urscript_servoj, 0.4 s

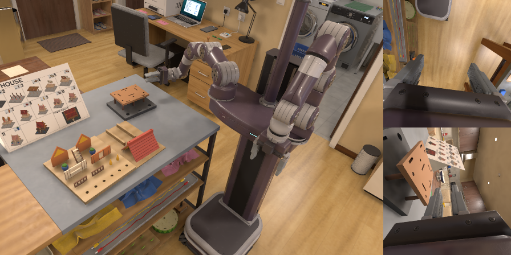R joints 114 78 22 50 -94 -92 118, 79 -695 149, 94 -33 -1, 1 3 100, 22. L joints 4 -5 12 133 0 39 -5, 300 203 298, 1 0 -100, 0 100 0, 94. Torso joints 835. Base. Camera 1065 444 1013, -62 -48 -63, -68 73 11
servoj([1.9863, 1.3661, 0.3771, 0.8755, -1.6410, -1.6039, 2.0620]) # right
rq_move(196) # right
servoj([0.0714, -0.0805, 0.2138, 2.3233, 0.0084, 0.6801, -0.0789]) # left
rq_move(0) # left
set_torso([0.835])
set_base([0.000, 0.000, 0.0000])

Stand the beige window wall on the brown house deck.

servoj([1.8730, 1.1966, 0.4310, 0.9548, -1.4539, -1.4526, 1.8385]) # right
servoj([0.0718, -0.0808, 0.2134, 2.3231, 0.0098, 0.6811, -0.0803]) # left
set_base([0.000, 0.000, -0.0003])
